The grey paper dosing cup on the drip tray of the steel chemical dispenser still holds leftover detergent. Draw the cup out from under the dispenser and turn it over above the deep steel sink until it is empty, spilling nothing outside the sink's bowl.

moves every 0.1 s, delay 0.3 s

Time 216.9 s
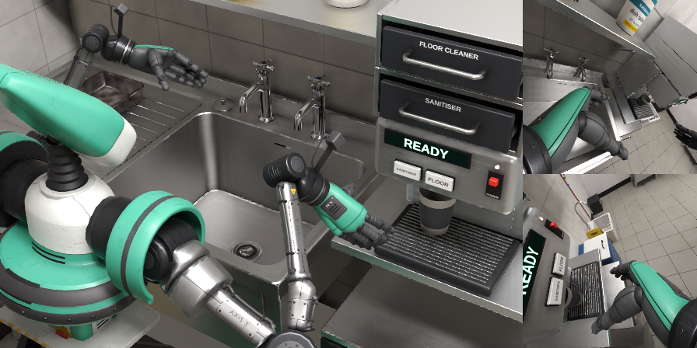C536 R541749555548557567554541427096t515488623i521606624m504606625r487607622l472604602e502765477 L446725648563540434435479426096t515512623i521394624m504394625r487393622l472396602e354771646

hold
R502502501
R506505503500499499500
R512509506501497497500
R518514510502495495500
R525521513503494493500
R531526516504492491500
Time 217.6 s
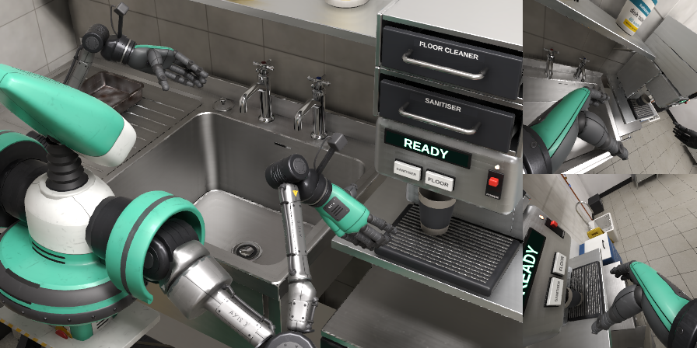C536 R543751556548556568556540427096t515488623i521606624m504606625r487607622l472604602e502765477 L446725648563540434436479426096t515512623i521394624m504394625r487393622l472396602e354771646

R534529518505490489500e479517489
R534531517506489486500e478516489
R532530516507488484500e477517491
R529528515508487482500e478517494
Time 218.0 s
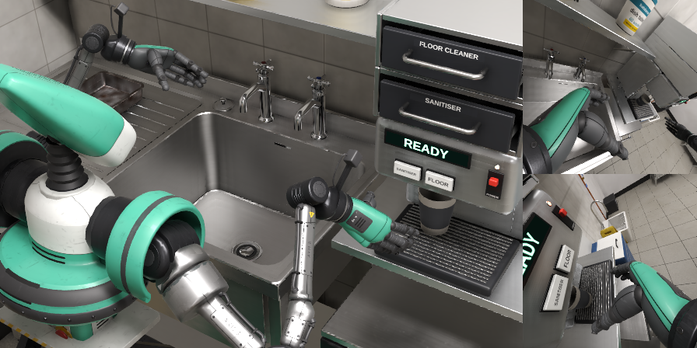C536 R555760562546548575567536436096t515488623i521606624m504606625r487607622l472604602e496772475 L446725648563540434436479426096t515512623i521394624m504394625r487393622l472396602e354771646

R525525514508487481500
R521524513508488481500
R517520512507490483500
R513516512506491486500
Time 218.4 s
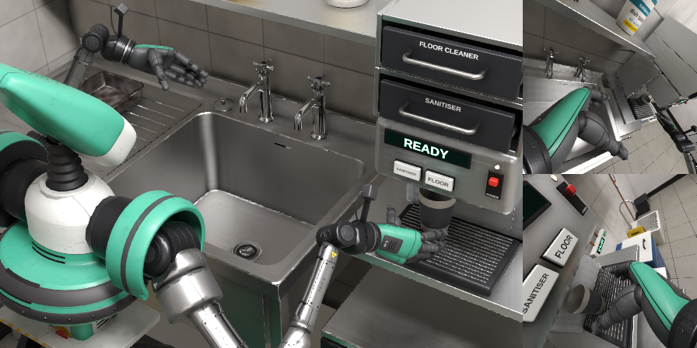C536 R569772570540530587585523453096t515488623i521606624m504606625r487607622l472604602e487778471 L446725648563540434435479426096t515512623i521394624m504394625r487393622l472396602e354771646

R510512510504494489500
R507508507503496492500
R503504504502498496500
R501501502
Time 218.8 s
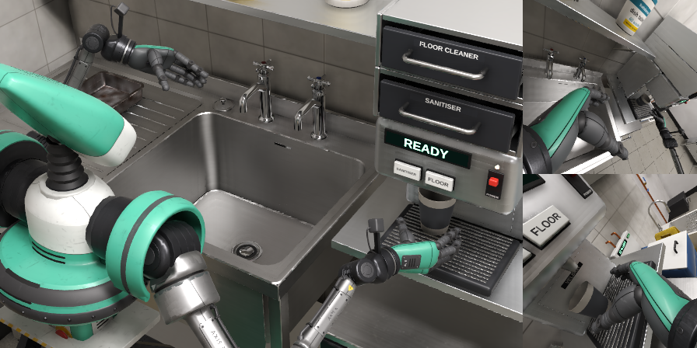C536 R576779575531513594595505468096t515488623i521606624m504606625r487607622l472604602e483785475 L446725648563540434436479426096t515512623i521394624m504394625r487393622l472396602e354771645

hold
hold
R501500504
R503500510
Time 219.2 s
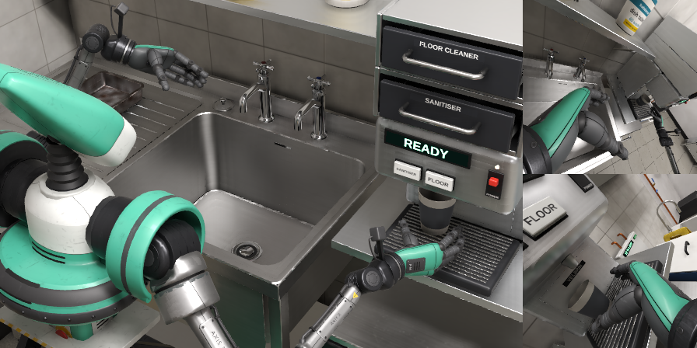C536 R577781577529510595596500471096t515488623i521606624m504606625r487607622l472604602e482789478 L446725648563540434435479426096t515512623i521394624m504394625r487393622l472396602e354771645

R506500517
R509501524e513504520
R510502530e515505525
R510503532e514506529
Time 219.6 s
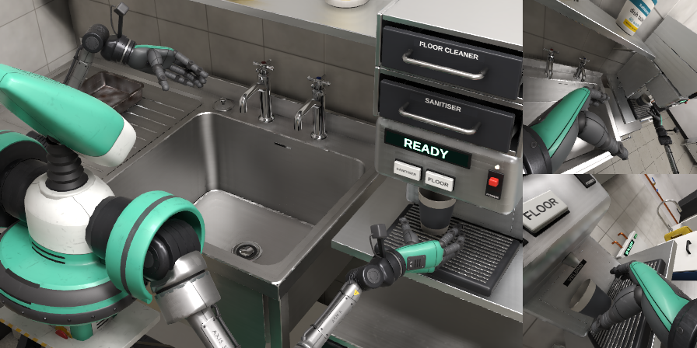C536 R578781580529510595596500471096t515488623i521606624m504606625r487607622l472604602e483790480 L446725648563540434436479426096t515512623i521394624m504394625r487393622l472396602e354771645

R509503530e511505529
R508502527t500502501i500498501m500497500r500497500l500498501e509504526
R506501521t500505501i500495501m500495500r500495500l500497502e507503521
R504501516t500504501m500495500r500495500e504502516
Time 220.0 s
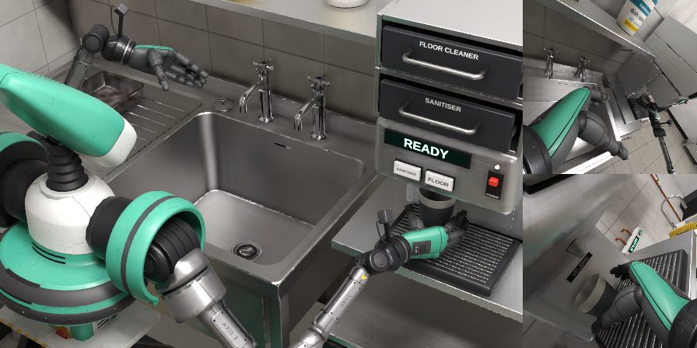C536 R583782593529510595596500471096t515488623i521606624m504606625r487607622l472604602e489792491 L446725648563540434436479426096t515512623i521394624m504394625r487393622l472396602e354771646

R502501510t500505501i500494501m500495500r500495500e502501510
R501501505t500506500i500495500m500495500r500495500l500497502e501500506
R500501502i500495500m500495500r500495500l500496502e501500502
R500499501500500499500t500504500i500496500m500495500r500495500
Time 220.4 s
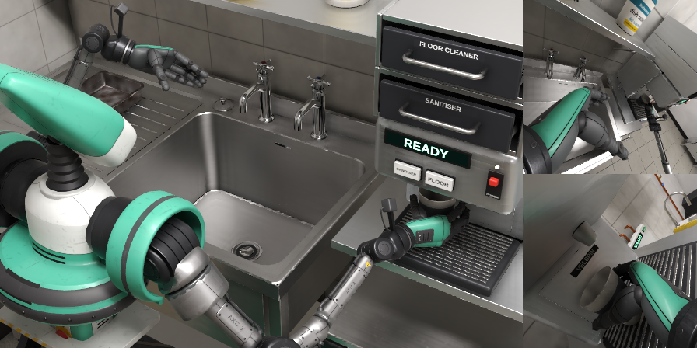C536 R585783602529510595596500471094t515492624i521601625m504601625r488602622l472602604e493793500 L446725648563540434436479426096t515512623i521394624m504394625r487393622l472396602e354771646

R500499500t500505500i500496500m500495500r500495500
Rt500506500i500496500m500495500r500495500l500498501
Ri500496500m500495500r500495500
Rt500505500i500496500m500495500r500495500l501498501
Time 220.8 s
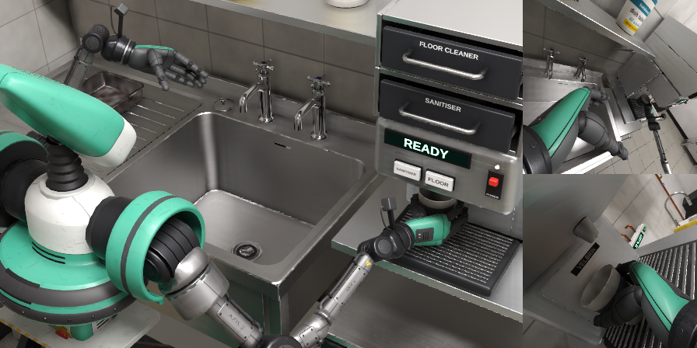C536 R585784603529510595596500471081t515498624i521594626m504595625r488595622l472598606e493793502 L446725648563540434435479426096t515512623i521394624m504394625r487393622l472396602e354771646

Rt500505500i500496500m500495500r500495500l501497501
Rt500505500i500496500m500495500r500495500l500496502
Rt500499500i500501500m500495500r500495500l500497501
Rm500495500r500495500l500495502
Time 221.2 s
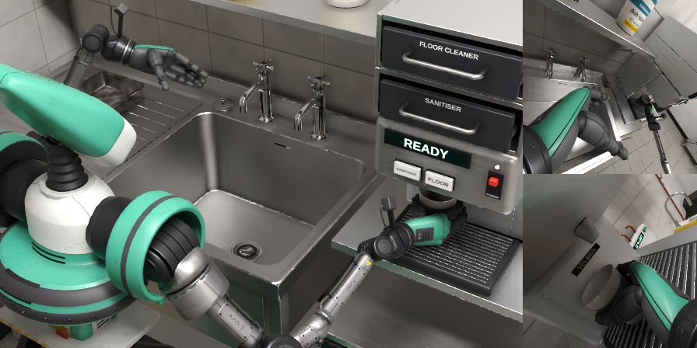C536 R585783603529510595596500471070t515505624i521589626m504589625r488589622l472596607e493793502 L446725648563540434435479426096t515512623i521394624m504394625r487393622l472396602e354771646

Rm500495500r500495500l500492501
R500498499t500501500m499500500r500498500l500492501
R499497498t500507500i500498500m500501500
R497495496t500511500i500496500m500501500
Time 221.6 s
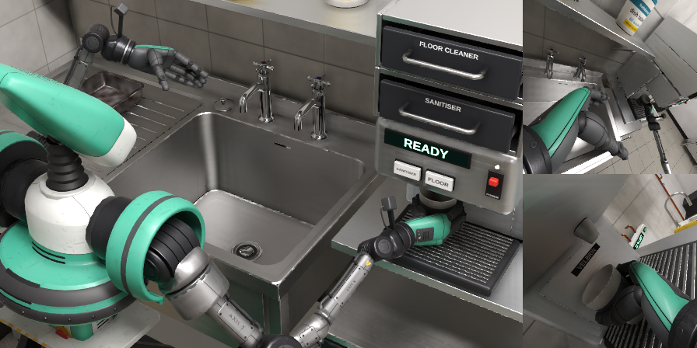C536 R586783602529510595596500471067t515504624i521590626m504584625r488583622l472591609e493793502 L446725648563540434435479426096t515512623i521394624m504394625r487393622l472396602e354771646

R494493494t500508500m500498500r500499500
R489492490t500507500i500495500m500496499l500499500
R483492486r500498500l500498500
R475494484
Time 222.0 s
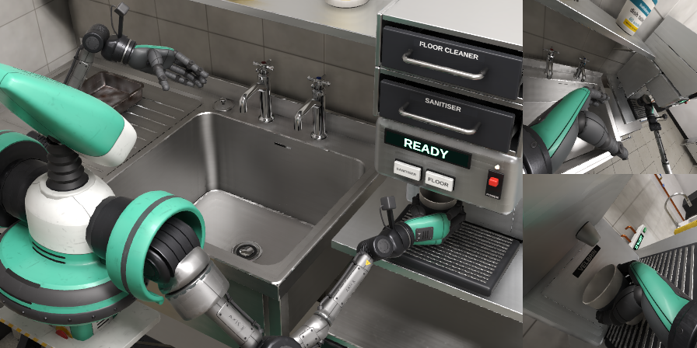C536 R585782601529510595596500471064t515508624i521589625m504584625r488583622l472584609e493793501 L446725648563540434435479426096t515512623i521394624m504394625r487393622l472396602e354771646

R467496486i500498500m500497500r500498500e481505479
R460498491r500498500e476508483
R455499498e472512490
R451500507e471516499
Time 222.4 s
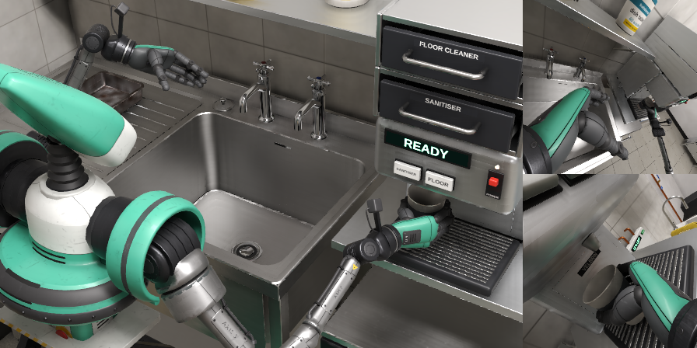C536 R576779595530510595596500470061t515508624i521586625m504583625r487582622l472582609e489794494 L446725648563540434435479426096t515512623i521394624m504394625r487393622l472396602e354771646

R449500515t500508500i500497500m500496500r500498500l500498500e472517507
R450500522e473518514
R452501526e474517520
R453501529e475516524
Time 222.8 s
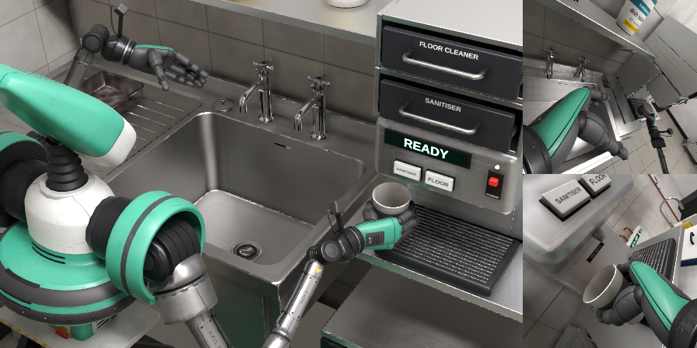C536 R556779596530510595595500470060t515509624i521586625m504582625r487582622l472582609e477799489 L446725648563540434435479426096t515512623i521394624m504394625r487393622l472396602e354771645

R454500531500499500500e475514526
R454501532r500497499e475512527
R454502532e483508524
R455502532e493505521
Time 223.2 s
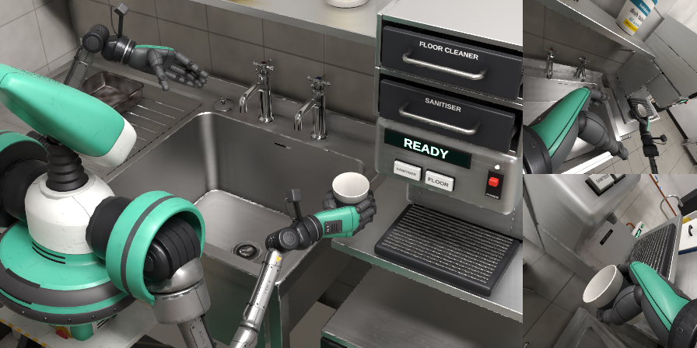C536 R535779608530510595595500470059t515510624i521585625m504581626r487581622l472581609e466806498 L446725648563540434435479426096t515512623i521394624m504394625r487393622l472396602e354771646

R455503531e504502519
R455503530e510500519
R455503529e510499522
R455503528e512498525
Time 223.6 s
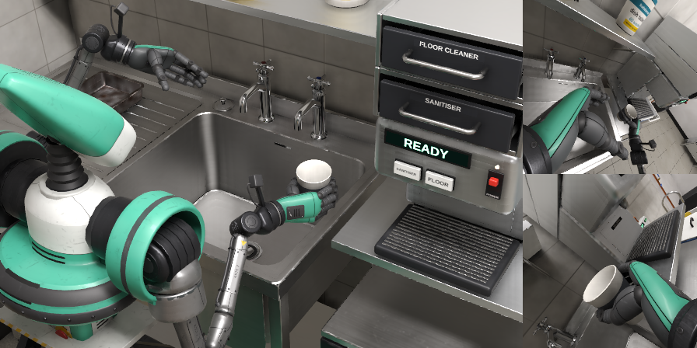C536 R516780623530510595595500470058t515510624i521585625m504581626r487580621l472581609e458810509 L446725648563540434435479426096t515512623i521394624m504394625r487393622l472396602e354771646

R457504525500500500500e509498526
R463504520e507497524
R470503516e503498520
R479502511e498499513
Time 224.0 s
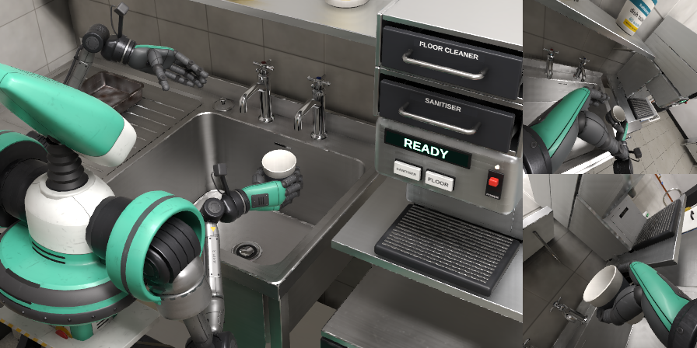C536 R497781636530509595595500470058t515510624i521584625m504581626r487580621l472581609e462810519 L446725648563540434435479426096t515512623i521394624m504394625r487393622l472396602e354771646

R486501506
R493500502
hold
R500500500
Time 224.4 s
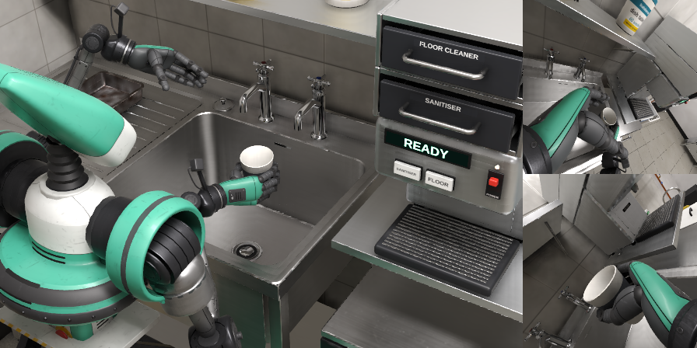C536 R485783642530509595595500470057t515510624i521584625m504581626r487580621l472581609e464809528 L446725648563540434435479426096t515512623i521394624m504394625r487393622l472396602e354771646

hold
hold
R500499500498500498500
R500499500495500496500
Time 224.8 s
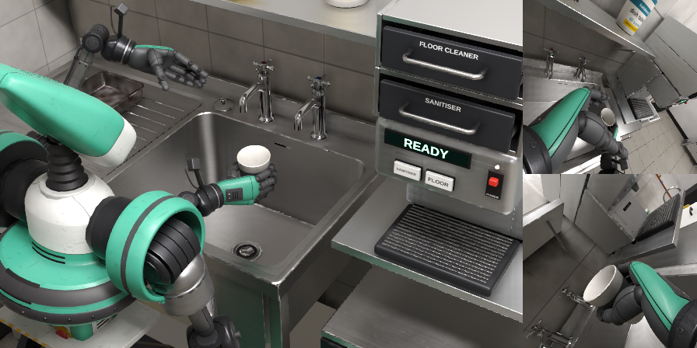C536 R484783643530510595595500470057t515511624i521584625m504581626r487580621l472581609e463809528 L446725648563540434435479426096t515512623i521394624m504394625r487393622l472396602e354771646

R500499500492500493500
R500498500489500491500e513496504
R500497500485501487500t498506500i500498500m501497499r501498500
R500497500482501484500
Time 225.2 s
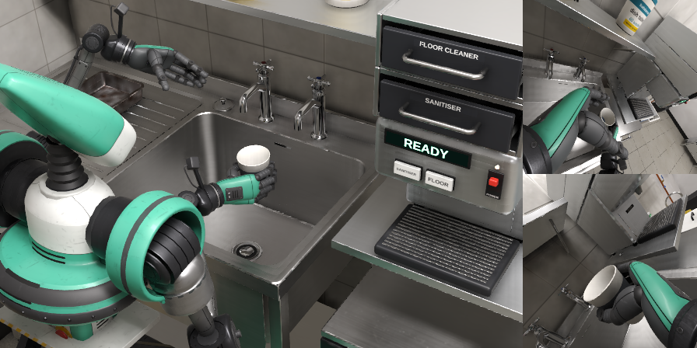C536 R484783643530513594595494470057t515511624i521584625m504581626r487580621l472581609e463809529 L446725648563540434435479426096t515512623i521394624m504394625r487393622l472396602e354771646

R499498501480500483500e511496506
R499498501480500483500
R499497501480500483500
R499498501480500483500
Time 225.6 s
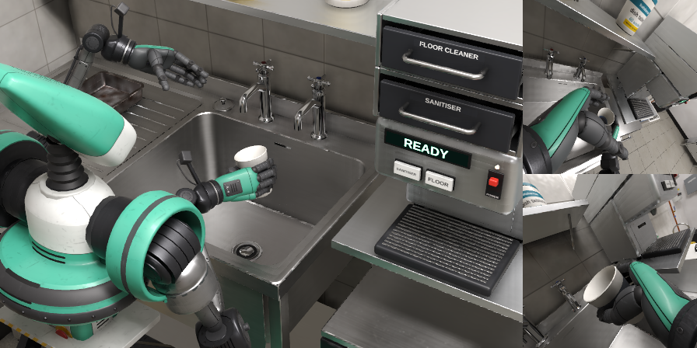C536 R484783643535529589591469474057t514510624i521584625m504581625r488580621l472581609e467808531 L446725648563540434435479426096t515512623i521394624m504394625r487393622l472396602e354771645

R499498501481500484500t500506500m500497500
R499498501483500485500e510495507
R499499501485500486500
R499499501486500488500
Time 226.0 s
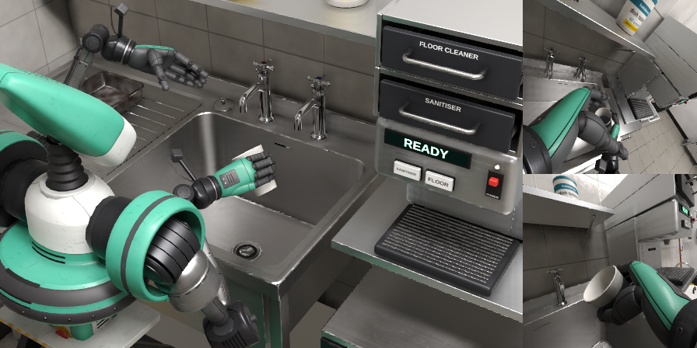C536 R484783643544546577580441489057t514510624i521583625m504581625r488580621l472581609e472806534 L446725648563540434435479426096t515512623i521394624m504394625r487393622l472396602e354771645

R499499501486500489500
R499499501486500489500
R499499501487500488500t501508499i500497500m500496499r500499500
R499499501487500488500
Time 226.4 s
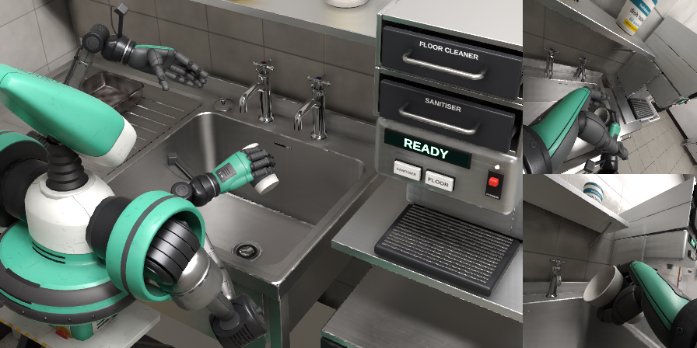C536 R484782643554553565567426505057t515510624i521583625m504580625r488580621l472580609e475804536 L446725648563540434435479426096t515512623i521394624m504394625r487393622l472396602e354771646

R499499501487500489500e507495506
R499500501487500489500
R499500501487500489500
R499500501487500489500
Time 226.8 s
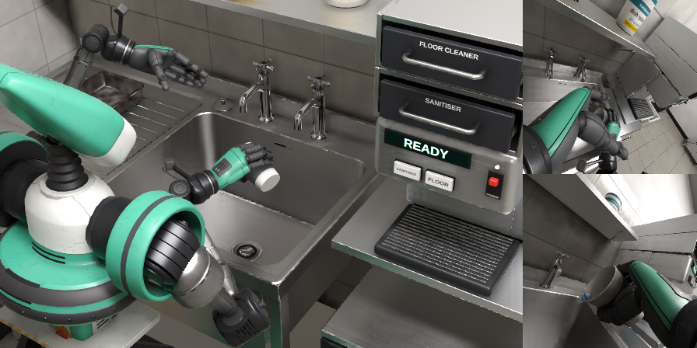C536 R484782643563556554554418521056t516511624i521583625m504580625r488580621l472580609e477803538 L446725648563540434435479426096t515512623i521394624m504394625r487393622l472396602e354771646

R499499501487500489500
R499499500487500489500t500508500i500497500m500496500
R499500500487500489500
R499501501487500489500
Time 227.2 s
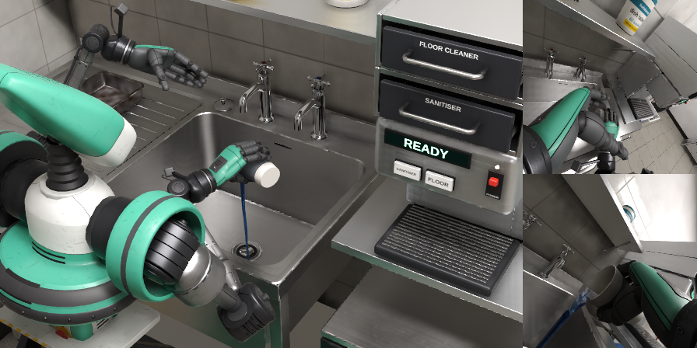C536 R484783643572554543540417538055t516511624i521583625m504580625r488580621l472580609e479801540 L446725648563540434435479426096t515512623i521394624m504394625r487393622l472396602e354771646

R499501501487500489500e506494506
R499501501487500488500
R499500501486500488500
R499501501485500488500
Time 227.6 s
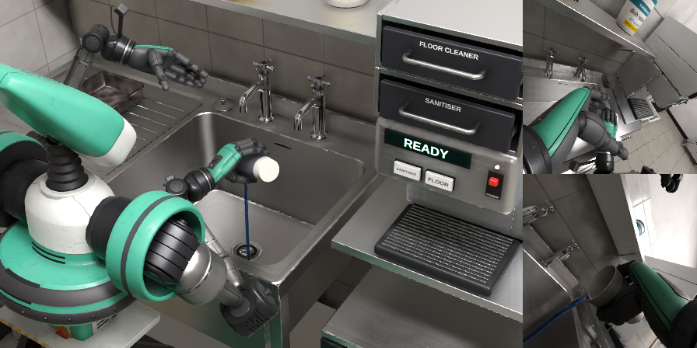C536 R484783643581550532527421555055t516511624i521583625m504580626r488580621l472580609e481799542 L446725648563540434435479426096t515512623i521394624m504394625r487393622l472396602e354771646

R499500501485500487500
R500501501484500486500
R500502501483500486500
R500501500484500486500
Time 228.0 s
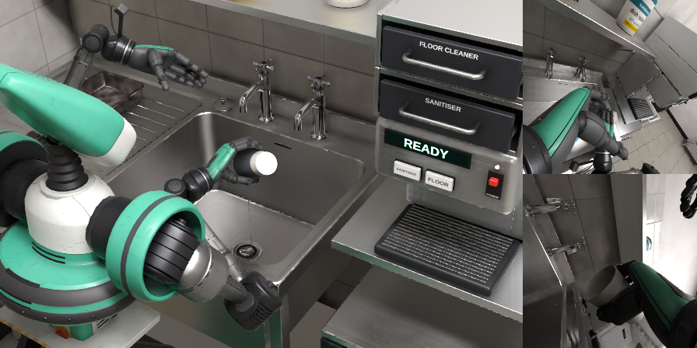C536 R484783643589540522513431572055t516512624i521583625m504580626r488580621l472580609e483797544 L446725648563540434435479426096t515512623i521394624m504394625r487393622l472396602e354771646

R499501500484500486500e507494505
R499501500484500487500
R500501500487500489500
R500501500490500491500
